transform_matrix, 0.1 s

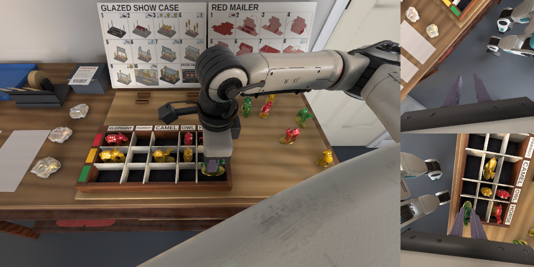R 330 -154 99, 0 0 -100, 91 -41 0, 16. L 329 381 241, 0 0 -100, -88 -47 0, 32. Base. Head -25 53. Camera 137 -31 518, 55 -26 -80, -42 -91 0
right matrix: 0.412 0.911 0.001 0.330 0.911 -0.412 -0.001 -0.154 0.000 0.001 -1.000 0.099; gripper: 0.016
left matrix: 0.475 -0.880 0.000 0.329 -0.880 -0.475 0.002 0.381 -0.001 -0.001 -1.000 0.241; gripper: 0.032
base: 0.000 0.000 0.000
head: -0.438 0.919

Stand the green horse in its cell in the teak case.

right matrix: 0.411 0.912 0.002 0.330 0.912 -0.411 0.000 -0.153 0.001 0.002 -1.000 0.095; gripper: 0.000
head: -0.435 0.919
